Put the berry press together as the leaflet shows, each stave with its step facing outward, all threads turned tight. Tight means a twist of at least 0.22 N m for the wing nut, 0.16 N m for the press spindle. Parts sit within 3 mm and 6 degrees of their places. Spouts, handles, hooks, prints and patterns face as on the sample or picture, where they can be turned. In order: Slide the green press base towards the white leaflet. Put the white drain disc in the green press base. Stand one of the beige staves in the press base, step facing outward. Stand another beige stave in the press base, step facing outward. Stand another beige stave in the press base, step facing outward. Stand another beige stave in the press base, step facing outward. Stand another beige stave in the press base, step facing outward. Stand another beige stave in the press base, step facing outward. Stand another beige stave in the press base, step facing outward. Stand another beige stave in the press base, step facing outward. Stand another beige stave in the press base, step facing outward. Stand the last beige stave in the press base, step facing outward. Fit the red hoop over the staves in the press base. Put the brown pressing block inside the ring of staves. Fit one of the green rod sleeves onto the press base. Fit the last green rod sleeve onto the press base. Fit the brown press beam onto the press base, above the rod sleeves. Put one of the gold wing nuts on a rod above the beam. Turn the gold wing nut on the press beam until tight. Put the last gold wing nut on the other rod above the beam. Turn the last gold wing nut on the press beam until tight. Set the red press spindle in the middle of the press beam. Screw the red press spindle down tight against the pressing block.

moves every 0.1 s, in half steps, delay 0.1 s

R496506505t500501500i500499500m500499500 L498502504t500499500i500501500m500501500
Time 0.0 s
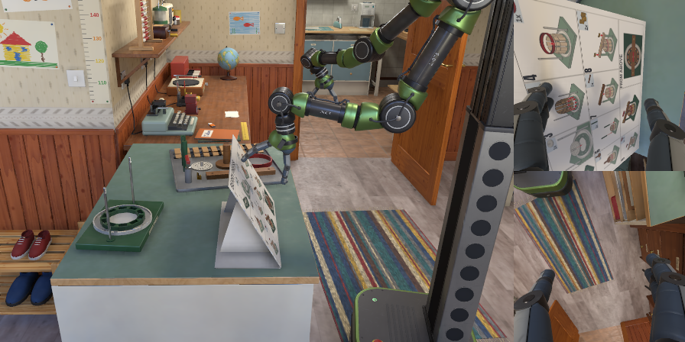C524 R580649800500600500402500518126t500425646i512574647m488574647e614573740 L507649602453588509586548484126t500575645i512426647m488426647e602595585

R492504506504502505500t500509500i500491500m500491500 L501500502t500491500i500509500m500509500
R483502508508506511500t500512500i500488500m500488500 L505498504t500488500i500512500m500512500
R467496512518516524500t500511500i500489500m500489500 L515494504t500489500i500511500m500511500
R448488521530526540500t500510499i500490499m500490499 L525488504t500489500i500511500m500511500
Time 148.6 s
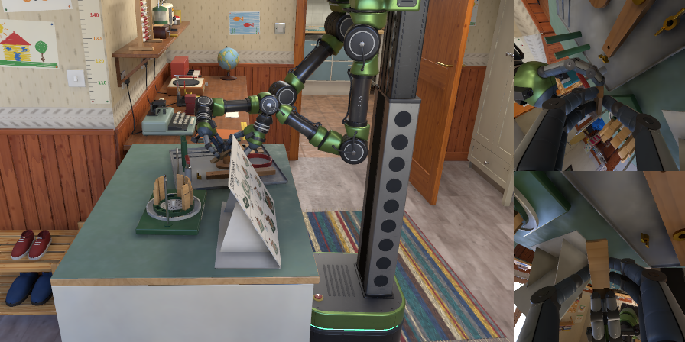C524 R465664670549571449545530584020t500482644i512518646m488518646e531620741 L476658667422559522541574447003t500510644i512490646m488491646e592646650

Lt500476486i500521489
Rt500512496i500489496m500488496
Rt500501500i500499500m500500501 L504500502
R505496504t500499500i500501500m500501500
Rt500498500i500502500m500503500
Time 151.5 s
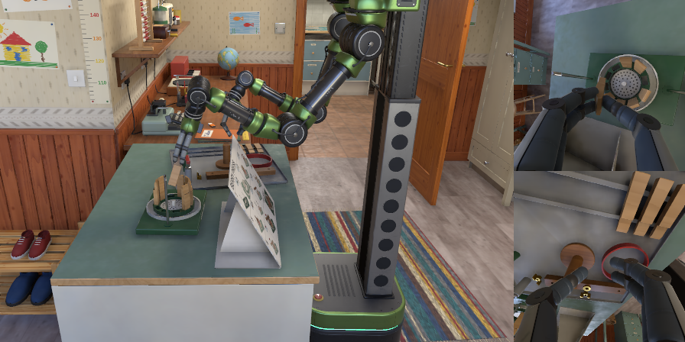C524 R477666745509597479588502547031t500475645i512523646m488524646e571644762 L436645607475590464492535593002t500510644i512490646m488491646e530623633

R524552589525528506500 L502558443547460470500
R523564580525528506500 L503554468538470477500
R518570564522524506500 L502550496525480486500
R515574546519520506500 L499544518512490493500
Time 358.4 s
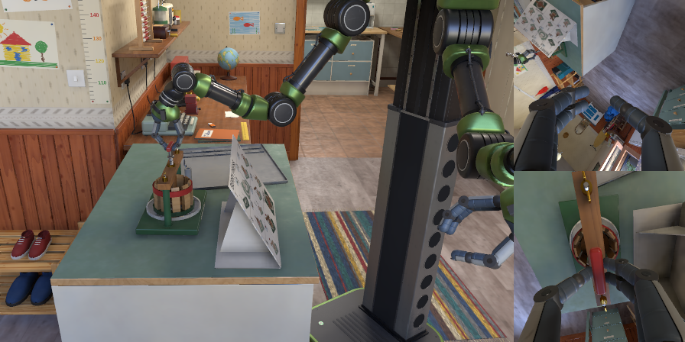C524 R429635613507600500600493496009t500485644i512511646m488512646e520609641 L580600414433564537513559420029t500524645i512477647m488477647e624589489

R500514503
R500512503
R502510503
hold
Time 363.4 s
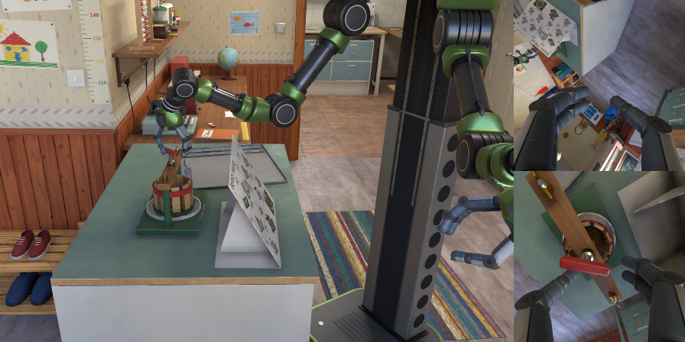C524 R432637611508600497592492462062t500461645i512540647m488540646e521609639 L580600414433564537513559420029t500524645i512477647m488477647e624589489

R583502490
R567502452
R526502425
R486504421
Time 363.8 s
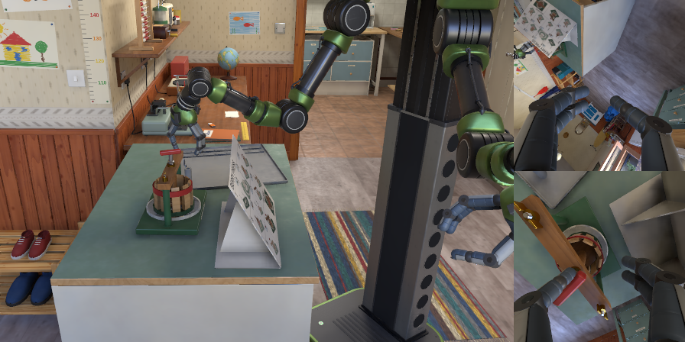C524 R445637611507600497592493462066t500457645i512540647m488540646e530615640 L580600414433564537513559420029t500524645i512477647m488477647e624589489

R444504445t500502501
R422504479t500502501
R425502526
R445502564
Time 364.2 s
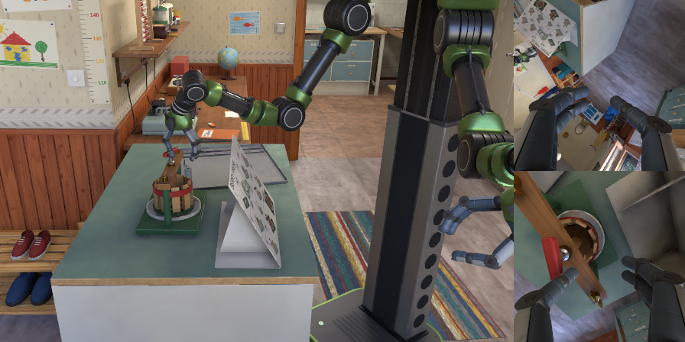C524 R439638602508600498592492462062t500461646i512540647m488540646e524610635 L580600414433564537513559420029t500524645i512477647m488477647e624589489

R486502585t500497500
R528502584
R565502556t500497499
R583502518
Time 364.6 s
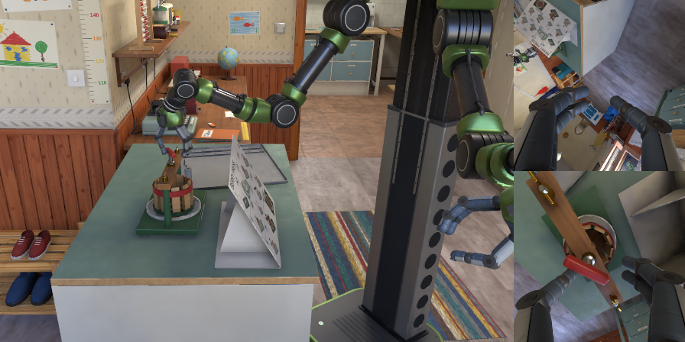C524 R433638613508600497592492462063t500459646i512540647m488540646e522610640 L580600414433564537513559420029t500524645i512477647m488477647e624589489

R571504472
R547504440
R522504446t500503500 L500500503
R508502467
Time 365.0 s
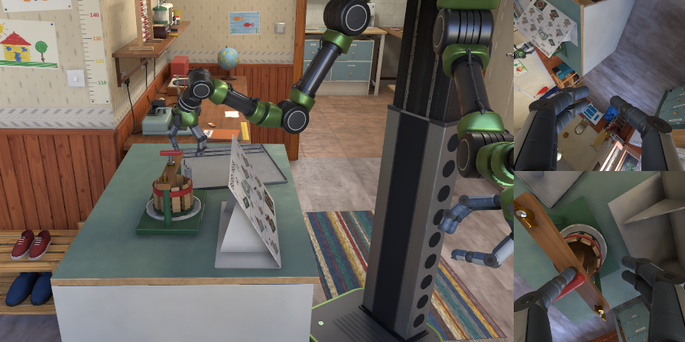C524 R444638612507600497592492462066t500456645i512540647m488540646e530615641 L580600414433564537513559420029t500524645i512477647m488477647e624589489

Rt500503500
hold
hold
hold
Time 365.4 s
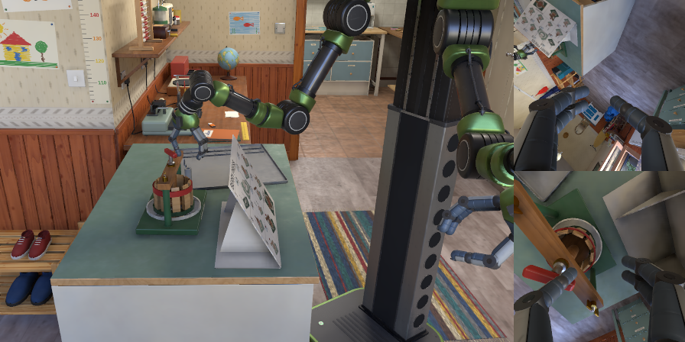C524 R445638607507600497592492462063t500459645i512540647m488540646e530615639 L580600414433564537513559420029t500524645i512477647m488477647e624589489

R493502488
R482502473t500499500
R468502467
R455500474
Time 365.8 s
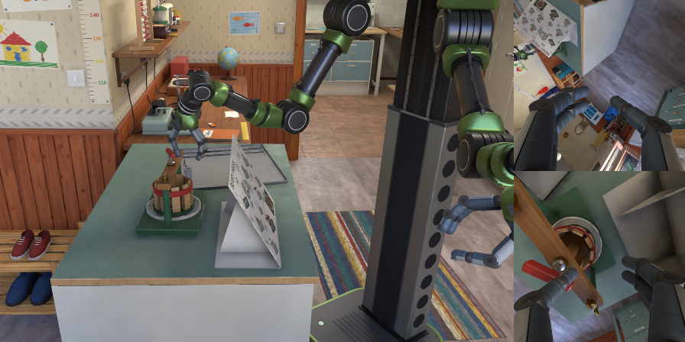C524 R444638605508600497592492462063t500460645i512540647m488540646e528613637 L580600414433564537513559420029t500524645i512477647m488477647e624589489

R447502492
R446502511
R453502530
R462502543t500498501
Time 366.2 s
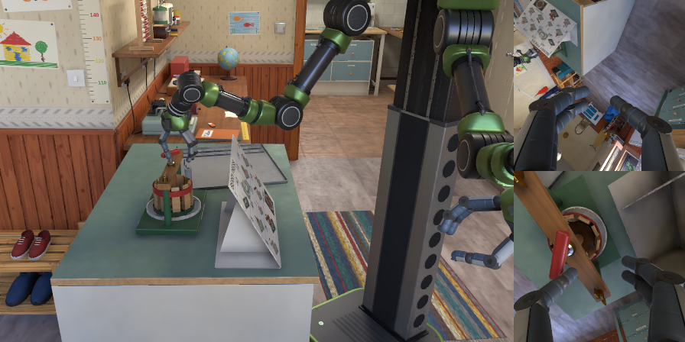C524 R435639602508600498592492462062t500460645i512540647m488540646e522609635 L580600414433564537513559420029t500524645i512477647m488477647e624589489

R478500554
R493502558
R510502553t500498500
R520502543
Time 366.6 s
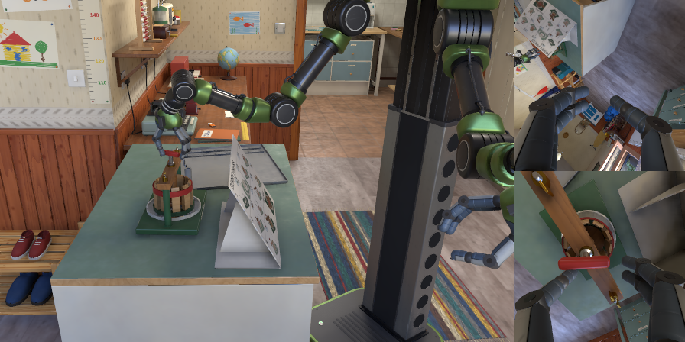C524 R432639610508600497592492462064t500459646i512540647m488540646e521609639 L580600414433564537513559420029t500524645i512477647m488477647e624589489

R525502534
R528504527
R526504518t500501500
R524504515
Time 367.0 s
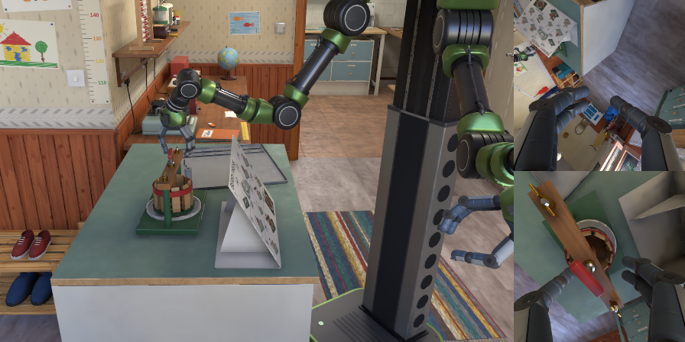C524 R435639615507600497592492462067t500456646i512540647m488540646e524611641 L580600414433564537513559420029t500524645i512477647m488477647e624589489

R517504510t500505499
Rt500507499
Rt500508499
Rt500509500
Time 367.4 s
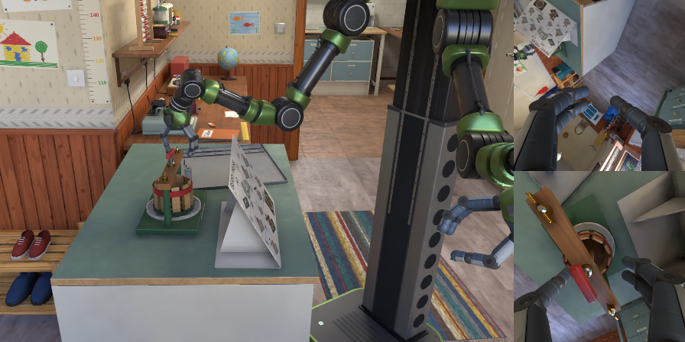C524 R437639616507600497592493462069t500453645i512540647m488540646e526613642 L580600414433564537513559420029t500524645i512477647m488477647e624589489

Rt500510500
Rt500511500
R508498507t500500501i500511500m500511500
R503492508t500495501i500513500m500513500
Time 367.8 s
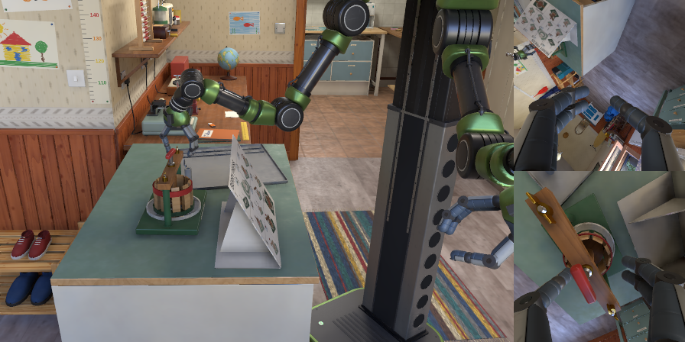C524 R437639616507600497592493462068t500454645i512540647m488540646e526613642 L580600414433564537513559420029t500524645i512477647m488477647e624589489

R497478512t500494501
R490458520t500495500
R492438536
R504426559t500497499
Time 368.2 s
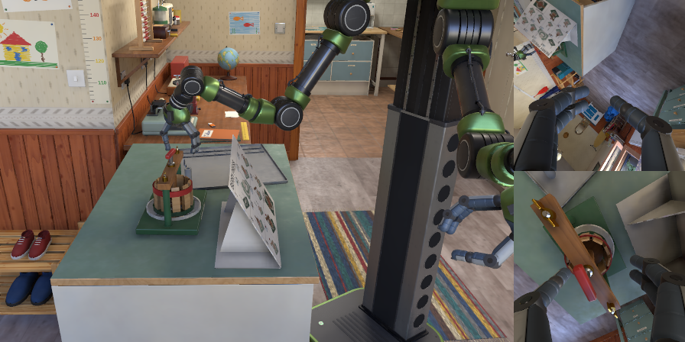C524 R436635618507600497592492462087t500448646i512552647m488552646e524611642 L580600414433564537513559420029t500524645i512477647m488477647e624589489

R520424580m500501500
R535428596
R540442593
R535460576
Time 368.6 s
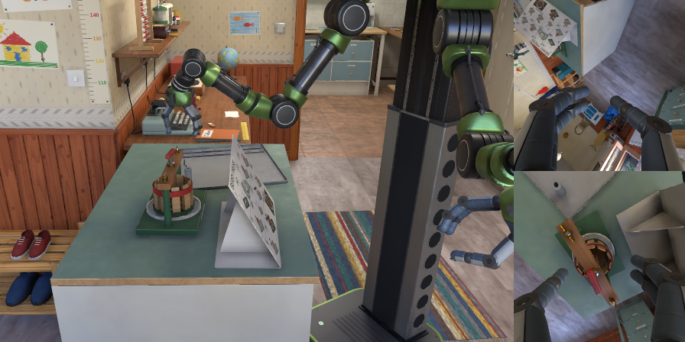C524 R438624628507600497592492462090t500446645i512552647m488553646e523611645 L580600414433564537513559420029t500524645i512477647m488477647e624589489

R524478549
R512492526
hold
R502502506
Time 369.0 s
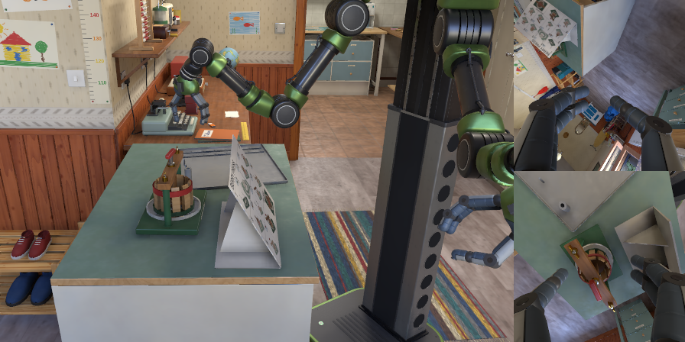C524 R443618637507600497592492462090t500446645i512552647m488553647e524613649 L580600414433564537513559420029t500524645i512477647m488477647e624589489

hold
hold
hold
hold
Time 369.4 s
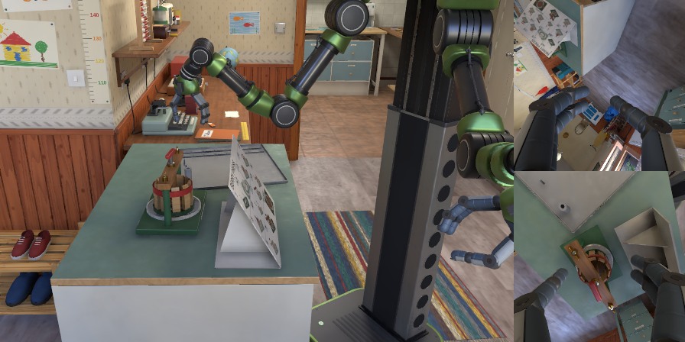C524 R443618638507600497592492462090t500446645i512552647m488553647e524613649 L580600414433564537513559420029t500524645i512477647m488477647e624589489

hold
hold
hold
hold
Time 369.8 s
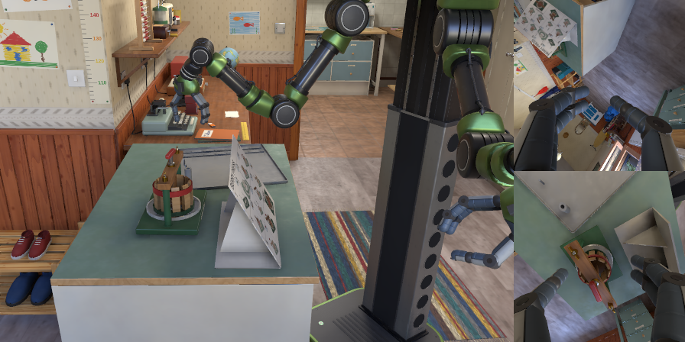C524 R443618638507600497592492462090t500446645i512552647m488553647e524613649 L580600414433564537513559420029t500524645i512477647m488477647e624589489

hold
hold
hold
hold
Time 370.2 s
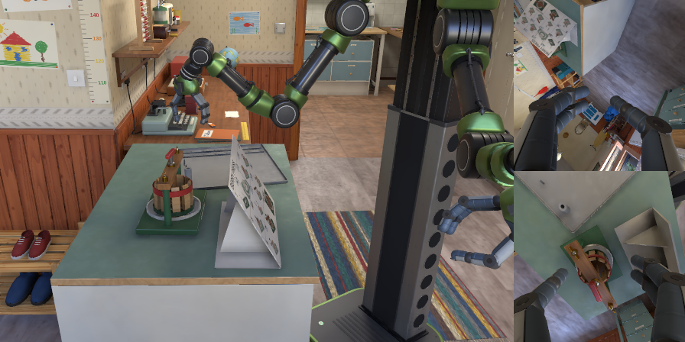C524 R443618638507600497592492462090t500446645i512552647m488553647e524613649 L580600414433564537513559420029t500524645i512477647m488477647e624589489

done
